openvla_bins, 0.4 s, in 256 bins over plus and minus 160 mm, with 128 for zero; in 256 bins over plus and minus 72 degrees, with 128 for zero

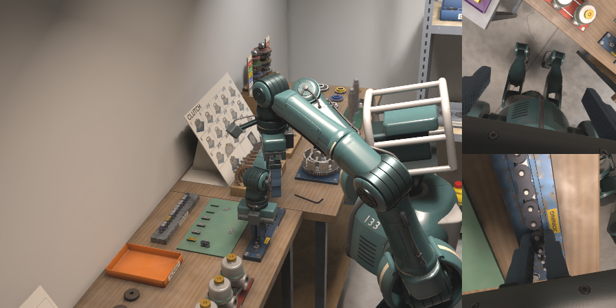R 84 253 1827, 6 87 49, 95 11 -31, 14. L 94 51 1347, 6 87 48, -4 -48 88, 110. Base. Camera 1140, -6 -87 -48

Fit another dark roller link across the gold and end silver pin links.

128 128 128 128 128 128 66 128 128 128 128 128 128 255 128 128 128
